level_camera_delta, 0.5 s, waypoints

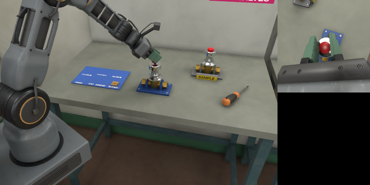R 62 450 899, 73 67 12, 17 0 -99, 25. Base. Camera 1430, -1 57 82, 100 2 0

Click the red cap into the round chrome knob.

R500504500500500500475 B500500500
